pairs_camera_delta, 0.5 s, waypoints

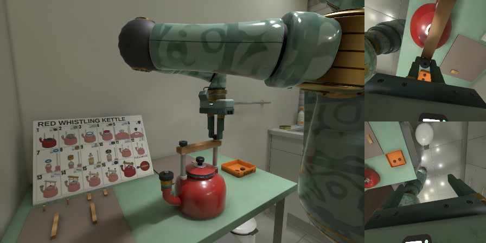R 499 -176 809, -2 99 15, 84 -7 53, 110. L 114 46 566, 1 99 13, -64 -10 76, 25. Base. Camera 345, 0 -99 -13

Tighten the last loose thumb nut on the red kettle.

R: position x=+0 y=+0 z=+0 | L: position x=+0 y=+0 z=+0 rotation rx=+0.0 ry=+28.8 rz=+3.8 grip=-5 | base forward=+0 left=+0 turn_left=+0.0
